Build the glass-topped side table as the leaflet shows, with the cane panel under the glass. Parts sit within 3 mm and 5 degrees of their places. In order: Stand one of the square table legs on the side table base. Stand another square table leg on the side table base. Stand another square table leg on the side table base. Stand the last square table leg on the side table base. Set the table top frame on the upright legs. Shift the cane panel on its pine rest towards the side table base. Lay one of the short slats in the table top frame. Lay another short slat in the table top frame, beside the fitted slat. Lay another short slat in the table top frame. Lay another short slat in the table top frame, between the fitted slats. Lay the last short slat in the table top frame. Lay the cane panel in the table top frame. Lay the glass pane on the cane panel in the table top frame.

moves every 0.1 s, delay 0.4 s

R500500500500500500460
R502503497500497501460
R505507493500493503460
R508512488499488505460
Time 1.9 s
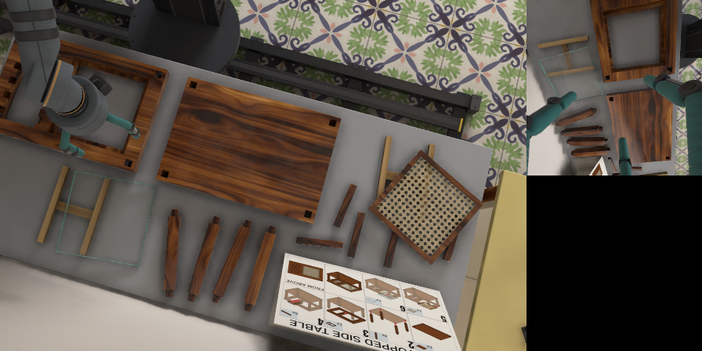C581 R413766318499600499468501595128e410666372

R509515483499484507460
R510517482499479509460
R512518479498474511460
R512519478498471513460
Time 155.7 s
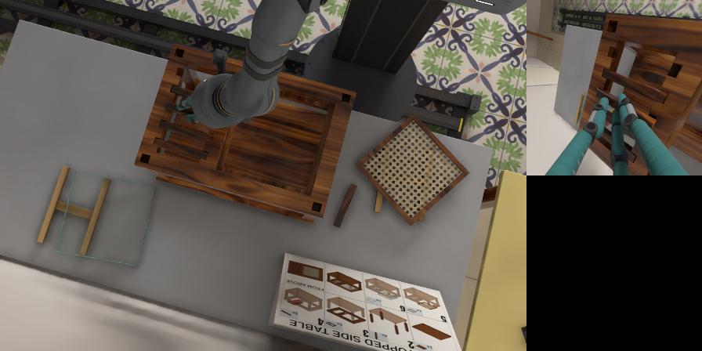C581 R459769330450585515565525572021e513657346

R501504499501500504500
R501504499501500504500
R501504499501500503500
R501503499
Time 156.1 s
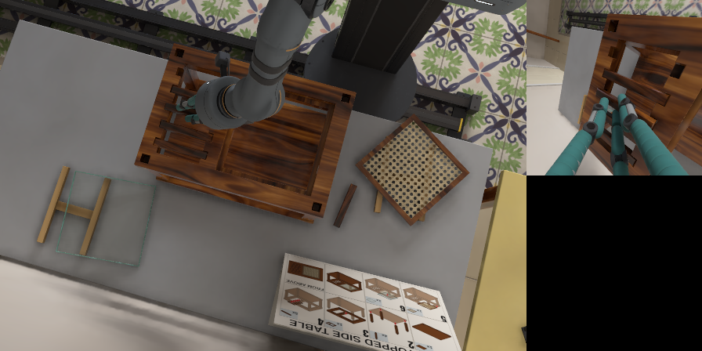C581 R459770330446582516563528572021e515659345

hold
hold
hold
R500500500500499500510
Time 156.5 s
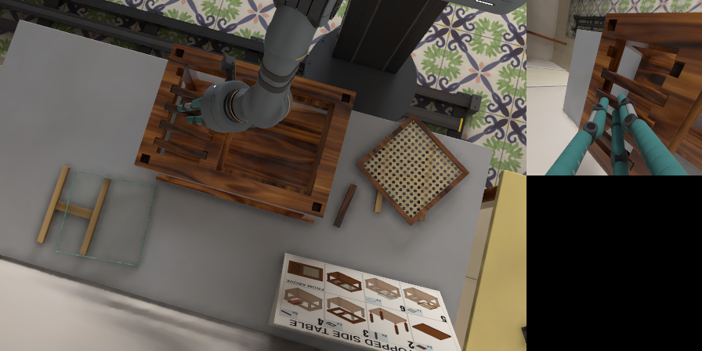C581 R459772330441579517562530573021e517663343

R500500500500499500508
hold
hold
R500494500
R501483500
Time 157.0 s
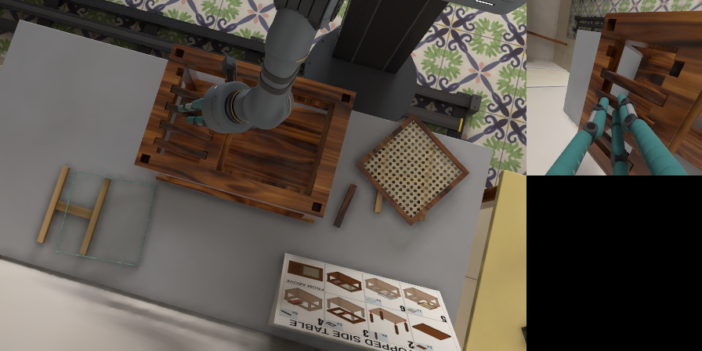C581 R459772329441579517561530573022e517663343

R509476499
R521476498
R537480495
R550485493e534484496
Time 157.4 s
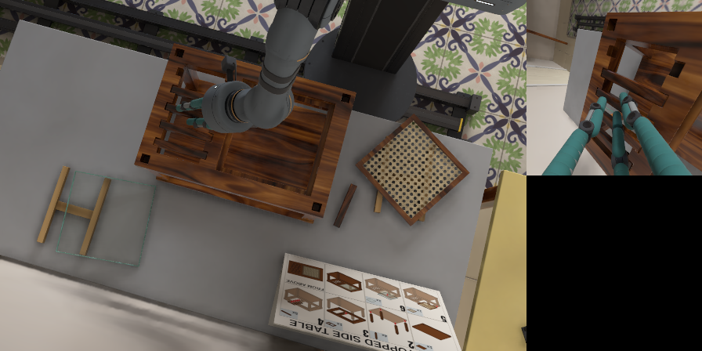C581 R459772329441579517561530573029e517662343

R558490492500501500506
R562494493
R562497492501499499500
R562499491501496499500
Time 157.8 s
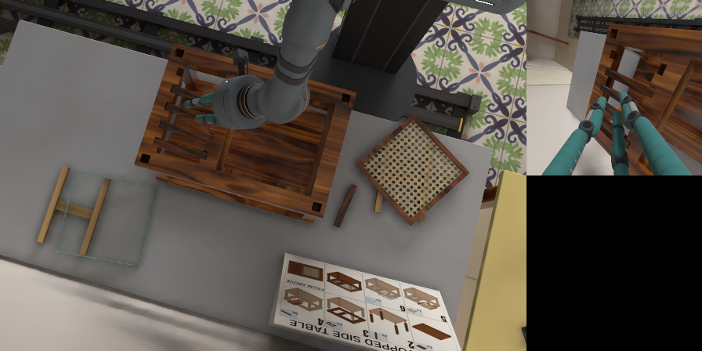C581 R468762328441579516561531573029e524653344

R563500491501491500500
R563500491502487500500
R563500491502483500500
R563501490502480500500e548497506
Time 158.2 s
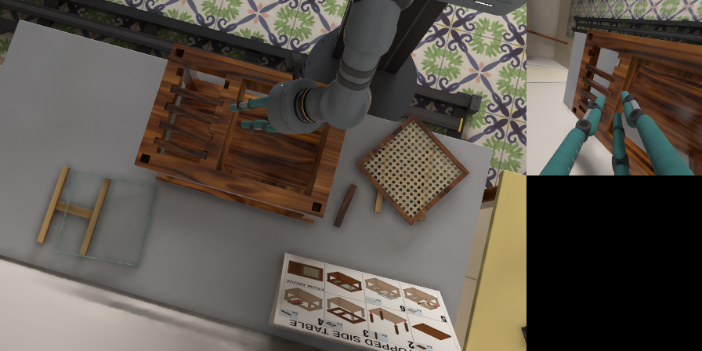C581 R491758326440579516561531573035e541648341

R562501490502479500500e547500508
R562501490503478500500e545500509
R563504489503477500500
R563508488502476500500
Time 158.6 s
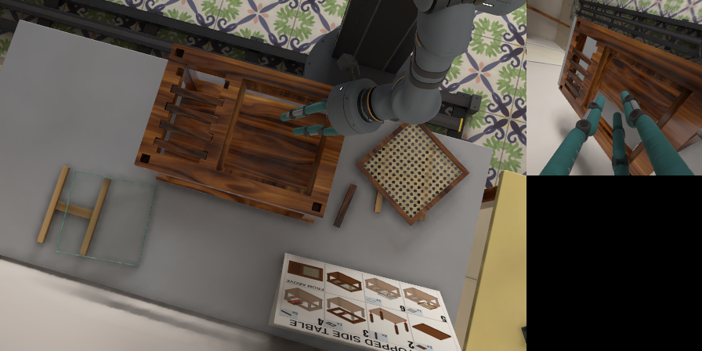C581 R521758321438578505544530584035e562645339

R557517485502475500500
R547530483502475500500
R533543481502475500500
R518553481502476500500
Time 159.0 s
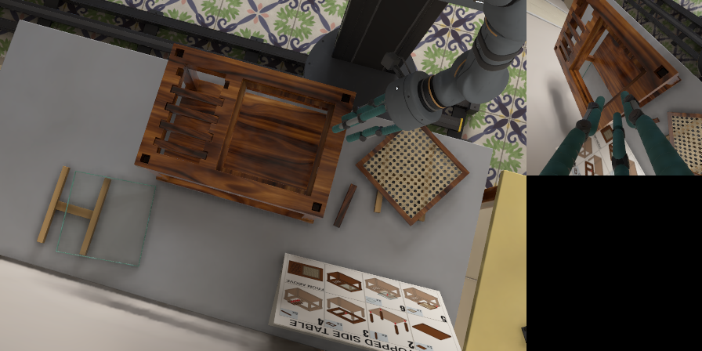C581 R548758317438577487514528595035e582645343

R505559482502477500500
R498560483502478500500
R494560483501479499500
R492559484501480499500
